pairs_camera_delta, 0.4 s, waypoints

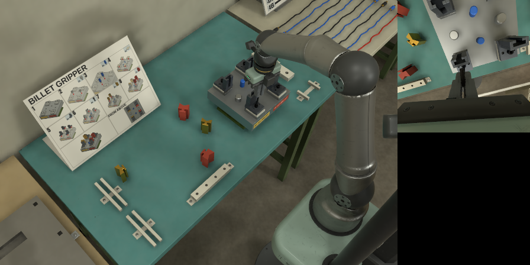R 204 -137 1372, 0 56 83, 85 -44 30, 6. Base. Camera 1251, 0 -57 -82

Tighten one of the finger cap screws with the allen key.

position x=-1 y=+0 z=-1 rotation rx=+0.0 ry=-30.9 rz=-45.1 grip=-5 | base forward=+0 left=+0 turn_left=+0.0
